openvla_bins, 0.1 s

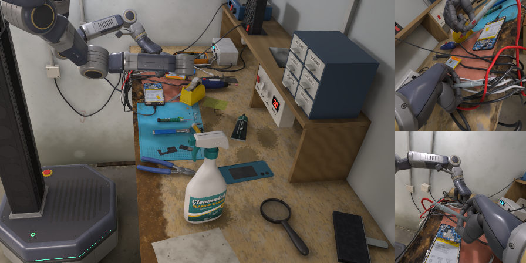R -163 -234 1456, -50 46 73, -3 -86 52, 0, tips 17 38 104, 18 57 108, 7 45 62, -10 43 56, -22 42 51. L -198 -272 1615, 4 87 50, -85 -23 47, 0, tips 12 -39 104, 19 -57 107, 7 -45 63, -10 -43 56, -22 -41 51. Base. Camera 754, 8 -80 -59

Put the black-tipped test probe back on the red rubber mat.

128 128 128 128 128 128 0 128 128 128 128 128 128 128 128 128 128 128 128 128 128 128 128 128 128 128 128 127 4 127 135 131 127 121 131 128 127 130 128 128 130 128 128 130 128 128 128
